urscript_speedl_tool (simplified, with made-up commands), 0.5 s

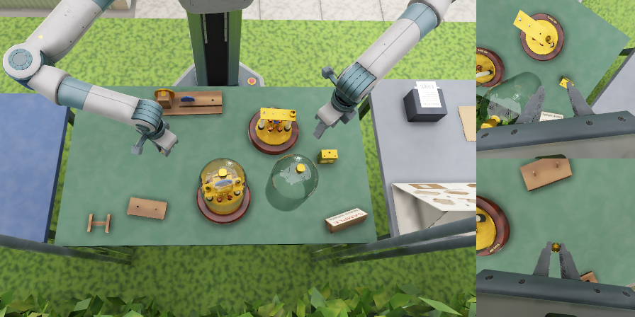R -220 1087 415, -1 100 0, -82 -1 57, 18. L 295 946 438, -1 100 0, 78 1 63, 52. Base. Camera 1189, 3 94 34, 100 -3 0

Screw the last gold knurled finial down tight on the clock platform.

right: speedl(in_tool([-0.126, -0.099, -0.050, 0.01, 0.00, -0.72]), a=5)
right: rq_move(255)
left: speedl(in_tool([-0.076, 0.052, 0.053, 0.00, -0.01, -0.68]), a=5)
left: rq_move(152)
set_base([0.000, 0.000, 0.000])
